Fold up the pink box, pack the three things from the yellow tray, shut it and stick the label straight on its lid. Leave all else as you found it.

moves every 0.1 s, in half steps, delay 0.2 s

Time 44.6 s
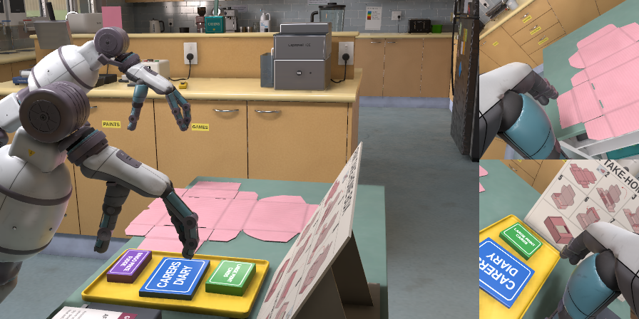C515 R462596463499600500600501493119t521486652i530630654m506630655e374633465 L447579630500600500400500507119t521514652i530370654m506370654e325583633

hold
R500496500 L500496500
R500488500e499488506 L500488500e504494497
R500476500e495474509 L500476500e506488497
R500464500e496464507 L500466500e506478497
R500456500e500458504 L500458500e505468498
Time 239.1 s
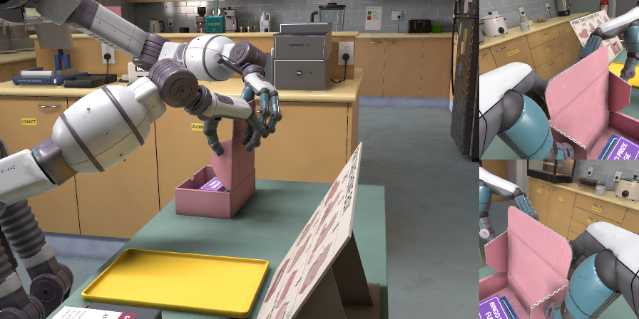C515 R498582571506589545595482524047t521524653i530591655m506591655e372587505 L512580614478589460438518576048t520476653i530409654m506408654e431540738

R473506507506496482500 L476506510485504489500
R474508506506496482500t502502501 L476508510485504489500
R477510507508494482500t502501500 L477510507485506489500
R477512507508494482500 L477510507485506491500
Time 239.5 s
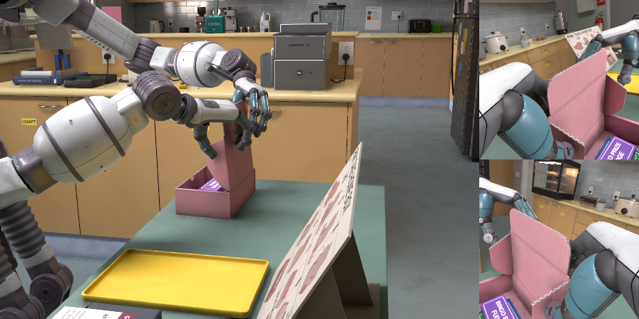C515 R493583573516586549591468526046t520525654i530591655m506591655e362589504 L507581616484585451442532575046t521475654i530409654m506408654e423544742

R477512507506494482500e454504500 L477512507485506491500
R476512506506492482500e457500496 L478514509485508489500
R479514507506490484500 L478516509485510489500
R479516507506490484500t502500499 L479516507485510489500t501500499
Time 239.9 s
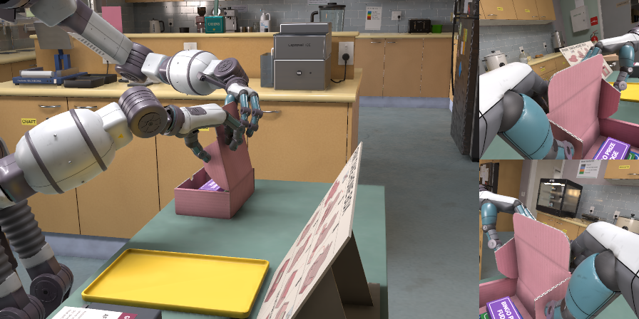C515 R488585575525581553584455529046t521525654i530591655m506591655e351590504 L502583617488581442449545573046t522475654i530408654m506408654e415549744

R479518507506490482500 L481518506485512491500
R481520506506488482500 L481520506485512491500i501502500
R483518505506488484500 L482520508485512491500e477534481
R483520505505486485500t501500500 L483520505487514490500
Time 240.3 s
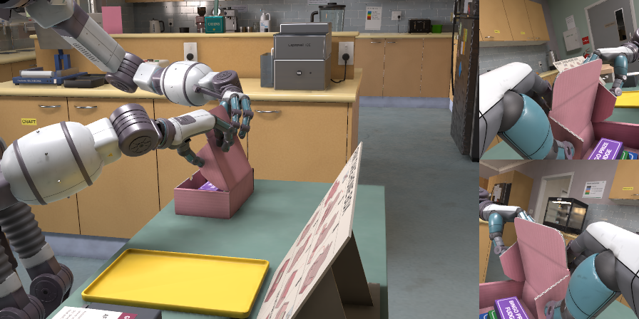C515 R484588576531575558576443532046t522525653i530592655m506591655e344589501 L498586619490575434458557571047t522475653i530408654m506408654e407557742

R484518502495482487500 L486518508496518486500
R485516500485478489500t500500501i500498500 L486518508506522482500t500501500i500501500m500501500
R487514499481476491500t499505500i500496499m500498499 L489514509509524481500t500495500i499504500
R485518500479476491500i500495499 L489518509512524482500
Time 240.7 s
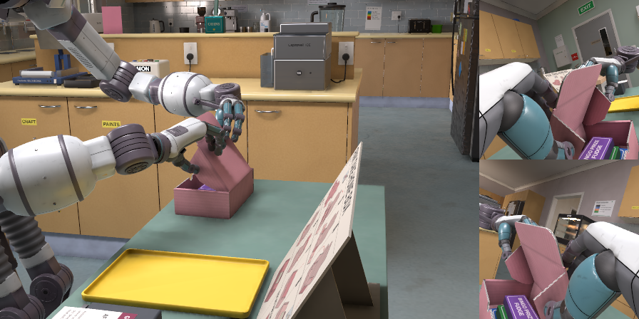C515 R480592577533571563565435540047t522525653i530592655m506591655e341587498 L494589620489570430471565570047t522475653i530408655m506408654e403563739

R485516500477478492500t499506499i500495499 L489518509516524480500m500501500
R485516500475480493500t500503500i500497500 L489516509517522478500m500501500
R485518500474482494500t500499500i500500501 L489516509517518478500t500501500i501500500
R486520502472482495500t500497500i500501500m500501500 L487520510518516480500
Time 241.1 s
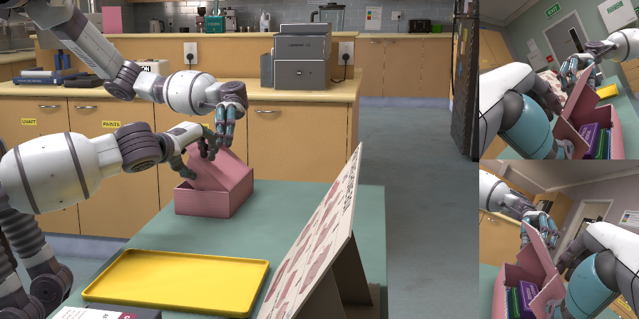C515 R477595577529577557553437557043t521527653i530591654m506590654e346584492 L492593622489577437490563577043t522472653i530409655m506409654e407561738

R485520500470484495500t500496500i500502500 L487520510519516479500t500503500i500499500e514476514
R487518501472488495500 L490518506519514479500i500499500m500499500
R491512499483492496500 L493510505512508486500t500502500i500499500m500498500
Rm500501500 L496504502505502496500
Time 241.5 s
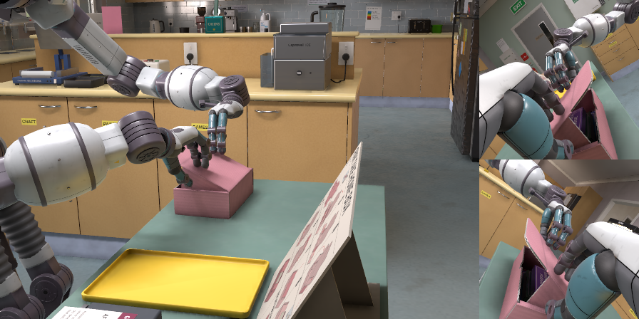C515 R473600576526587542540450577044t521527653i530592655m506590654e351579486 L489598625495586450513550585043t522473653i530408655m506410654e410558739

Lm500499500
Lt500501500
hold
Ri500498499
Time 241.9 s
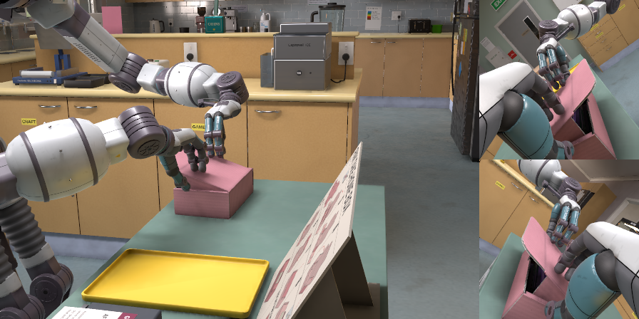C515 R472601576526589537537456582046t521526653i530593655m506591654e352578484 L488599626499589455519544588046t522474653i530407655m506408654e411556741

R499500503 L499500498
L499498498
Ri501499500 Lt500501500
R498502501
hold
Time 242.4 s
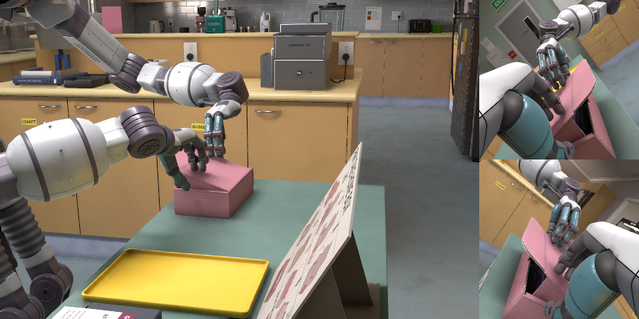C515 R472601576526589537537455582046t521525653i529592654m506591654e352578484 L488599625499589455519544588047t522475653i530407655m506408654e411556741

hold
R502496499498500501500t501499500m500501500
R512478497496500502500t501495500i500504500m500504500
R529462497495498504500t500491501i500509501m500508501
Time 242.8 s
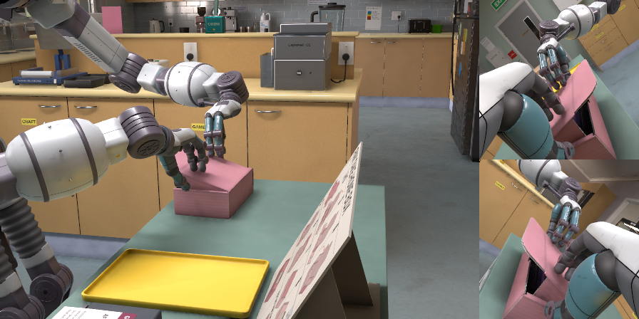C515 R472601576526589537537455582046t521525653i530592654m506591654e352578484 L488599625499589455519544588048t522475653i530407655m506408654e411556741

R556466514488496514500t500489501i500512501m500511501 Li500501499
R579484532481494521500t499488500i500512500m500512500
R590494545476494525500t500488500i500511500m500512500
R589498547474494526500t500488500i499511500m500511500 L501502502503500501500i500502500m500501500
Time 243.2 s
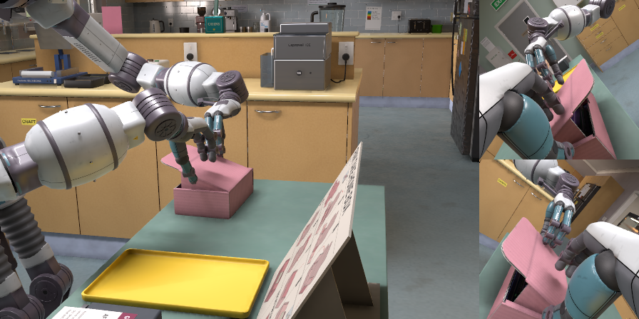C515 R480595578519593532538463585065t522516654i530602655m506601655e363577484 L488599625499589455519544588047t522475653i530408654m506408654e411556741

R587498546474492526500t500488500i499511500m500511500 L497498497513494505500t500498500i500501500
R583500543476492525500i500507500 L494492492524486510500t500491499i500505500m500502500
R576514536480494519500 L495490489528482510500t501484498i500509499m500504499
R565534525485496515500 L496492491530482509500t500502500i500501500m500499500
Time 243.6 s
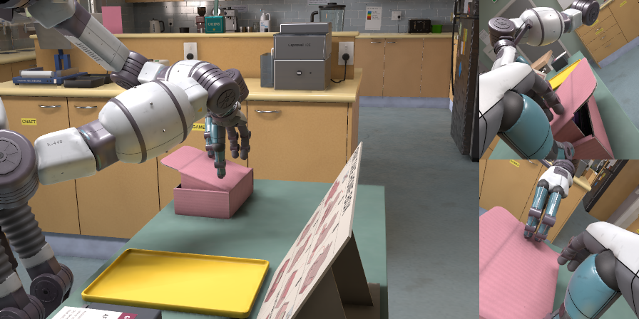C515 R496596586501599516538485591090t521503654i530614655m506613655e396572495 L488599625498591459516541590047t522475653i530408654m506409654e412555741

R544554512 L494492492531482511500
R526562500 L495490489531482511500i500496501
R507560497 L495490489529482512500
R499550498 L495490489529482512500i500497501
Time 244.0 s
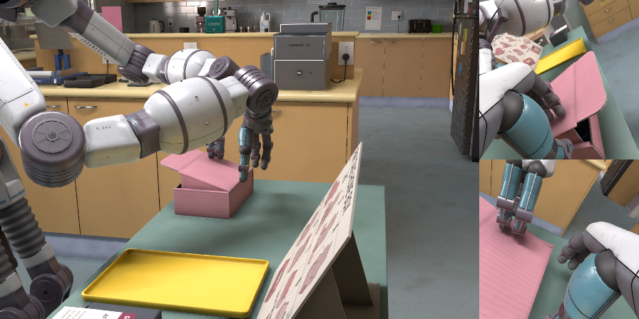C515 R509602591488599505535500594099t521499653i530618655m506617654e414566507 L487597624494598479501521598040t522471652i530411654m506410654e418549742

R494540500 L496492491531482511500
R492534501 L498494490530482509500
R492522501 L498494490528482510500
R492512501 L495494489528480510500
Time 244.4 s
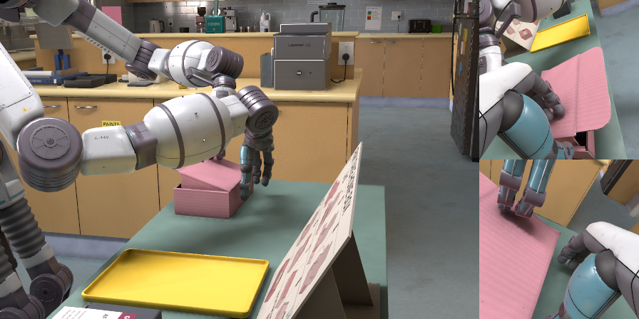C515 R509614591489599505536499593099t521498653i530618655m506617654e412569510 L486595623486599503485495599047t522475653i530408655m506409654e425545739

R493504503 L497494488528478510500
R490502502 L496496486528478510500i500500499
L496496486527476508500e537494465
L496498484525474507500t500502500i500498499m500498500e534494466
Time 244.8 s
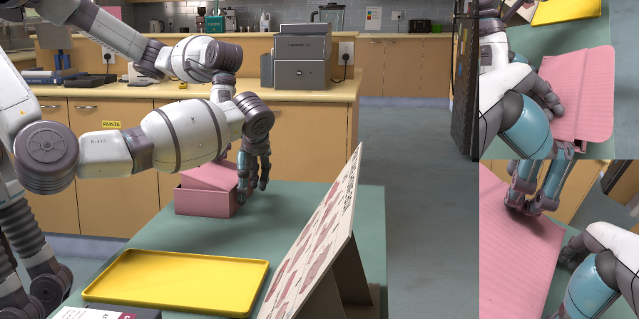C515 R508617591489599505536499593099t521498653i530618655m506617654e410571510 L485594621477595520471474592047t522475653i530408655m506409654e433545732

L496498484521472504500t500506500i500493500m500495500
L494498481519470503500t500509500i500488500m500491500
L492498480515468500500t500511500i500484500m500490500
L491500478511468495500t500511500i500481500m500489500
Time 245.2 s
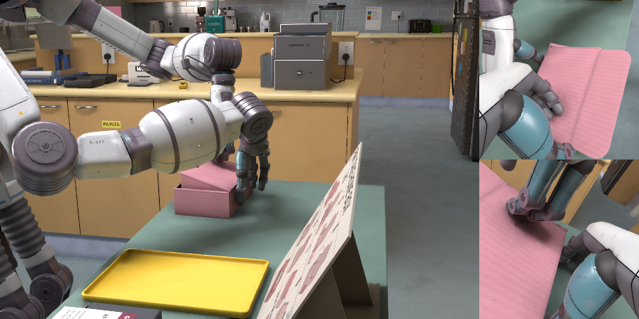C515 R507617591489599505536499593099t521498653i530618655m506617654e410571509 L483593618467590530455457578052t522478653i530406654m506405654e440544725

L493502477505466491500t500512500i500479499m500489500
L493502477502466488500t500512500i500479498m500488500
L491504478499468487500t500512500i501480497m500489500
L490504476496468486500i501486498m500492500
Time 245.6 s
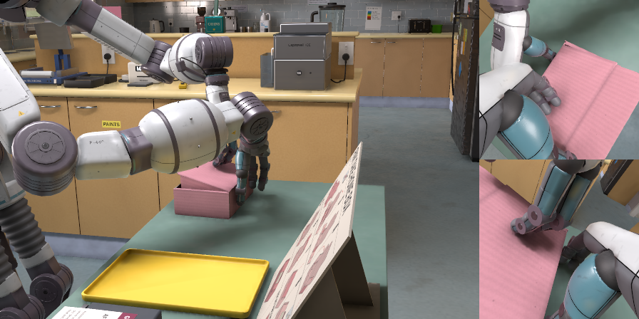C515 R507617591489599505536499593099t521498653i530618655m506617654e410571509 L482593613463589526435455561083t521492653i530385654m506392654e442546720

L490502476496468484500i501493499
L490504476496468484500i500506502m500497500
L492504475496468484500i499512503
L491504478496470486500i499512503m500498501
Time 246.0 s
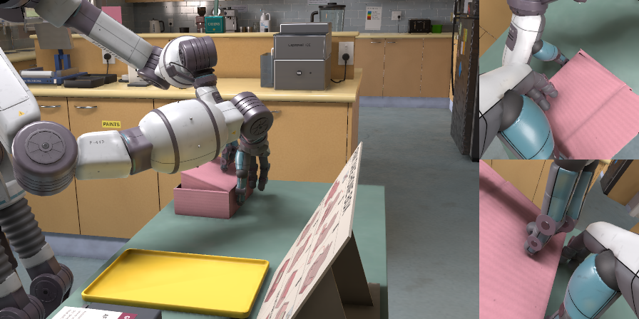C515 R507617591489599505536499593099t521498653i530618655m506617654e410571509 L480594609467593517420463547106t521502653i530368651m506383654e439550719

L494502485498482490500
Lm501500500
Lm500501500
L501502502500500500500t501500501
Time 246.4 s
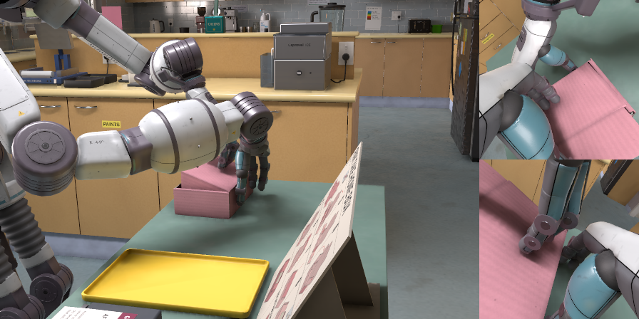C515 R507617591489599505536499593099t521498653i530618655m506617654e410571509 L479594604474596508409473530101t521502653i530381655m506381655e437555716

L500502500499500498500t500501501i500499500m500499500
L495508493497500488500t500504501i500497500m500497500e492502508
L491516489493500479500t500505500e480510515
L486522493491500473500e468516522
L487526499490498472500e460518528
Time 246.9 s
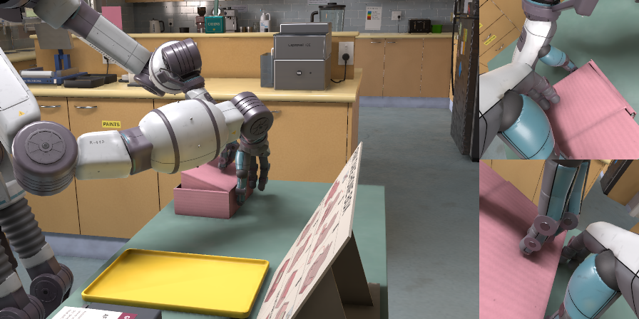C515 R507617591489599505536499593099t521498653i530618655m506617654e410571509 L479595603477597508408476530104t521504654i530380655m506380655e436555717

L486526502490498472500
L486528504490500472500t502500500
L488530503490500472500t502499500
L488530503489500470500
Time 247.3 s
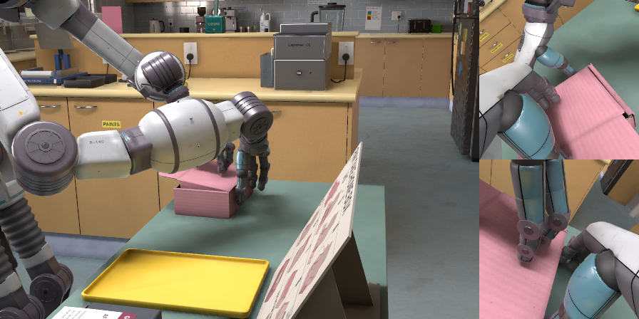C515 R507617591489599505536499593099t521498653i530618655m506617654e410571509 L477600602497600501405496530109t520508653i530378655m506379655e429559722

L488530503489500470500t502498500
L488532503490500472500t502498500
L491534504490500472500t503497500e452518520
L491534504490500472500e451518518
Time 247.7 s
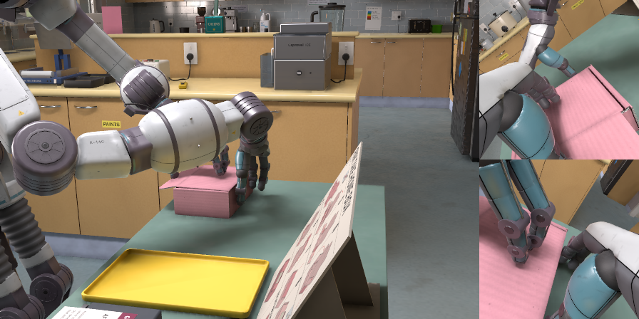C515 R507617591489599505536499593099t521498653i530618655m506617654e410571509 L476605603517598495406518530110t521508653i530378655m506379655e418563727

L490534502489500470500e447522513
L490530502490500472500
L494524502494500481500
hold
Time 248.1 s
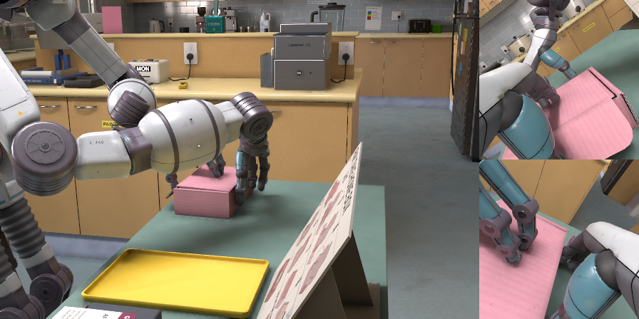C515 R507617591489599505536499593099t521498653i530618655m506617654e410571509 L474610603534593489411536529108t522506653i530378655m506377655e409566731

Lt500496501m500505500
Li500503500m500505500
L503504501t499496502i500502501m500504500
L506498500498500496500
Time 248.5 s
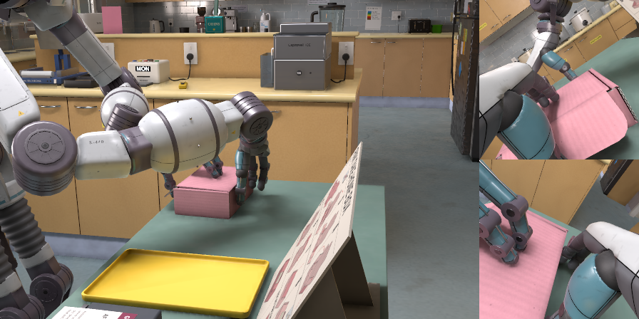C515 R507617591489599505536499593099t521498653i530618655m506617654e410571509 L474612603545588486416547527113t523509652i530376654m506375654e404568732

L512490497497500493500t499495502m500504501
L517482495500498500500t499495501m500501500
L524476494505498511500t499493502i500499500m500498500
L527474493506500519500t498492502
